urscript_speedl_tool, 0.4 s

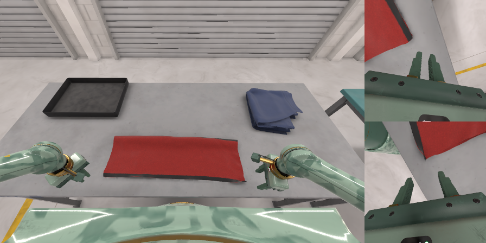R 313 599 146, -8 100 0, 20 1 98, 55. L -401 602 155, 0 100 0, -62 0 -79, 16. Base. Head 0 54. Camera 1493, 0 81 58, 100 0 0

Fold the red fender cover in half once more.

speedl(in_tool([0.030, 0.052, -0.002, -0.01, -0.02, 0.63]), a=5) # right
rq_move(128) # right
speedl(in_tool([0.000, 0.000, 0.000, 0.00, 0.00, 0.00]), a=5) # left
rq_move(218) # left
set_base([0.000, 0.000, 0.000])
set_head([0.00, 0.00])
